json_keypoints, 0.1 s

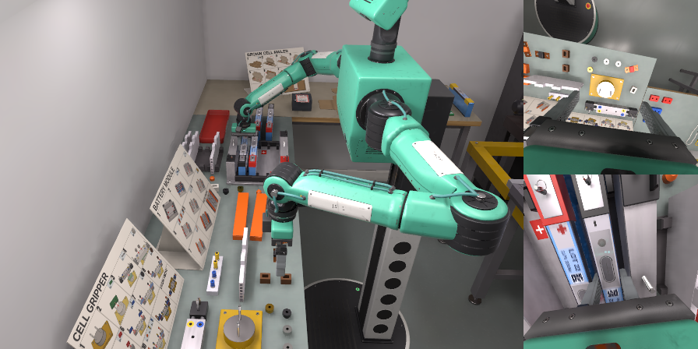R 507 -472 92, 0 -1 -100, 100 0 0, 32. L 354 503 353, 0 0 -100, 0 100 0, 110. Base. Camera 388 1228 1056, 2 -84 -55, -100 -3 1
{"right": {"points": [507.6, -470.1, 212.1, 481.4, -471.7, 92.2, 533.3, -471.9, 92.1]}, "left": {"points": [354.2, 502.6, 472.8, 354.4, 567.5, 352.7, 354.4, 437.5, 352.8]}, "base": [0.0, 0.0, 0.000]}

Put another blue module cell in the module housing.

{"right": {"points": [506.6, -468.5, 210.2, 472.8, -470.0, 90.3, 539.7, -470.3, 90.1]}, "left": {"points": [352.6, 504.3, 472.5, 352.9, 569.2, 352.4, 352.9, 439.2, 352.6]}}
